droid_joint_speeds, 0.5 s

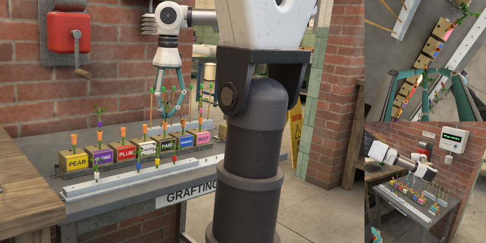R joints 63 35 -78 95 -112 89 52, 480 -76 134, 0 0 -100, -99 -12 0, 6, tips 0 -9 198, 8 6 199, -8 4 199. Torso joints 463. Camera -446 414 401, 83 -49 -27, -50 -86 5

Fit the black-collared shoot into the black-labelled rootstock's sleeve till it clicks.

[0.00, 0.00, 0.00, 0.00, 0.00, 0.00, 0.00, 0.89, 0.000, -0.053, 0.015, 0.067, 0.039, 0.026, -0.068, 0.040, 0.027, 0.000]
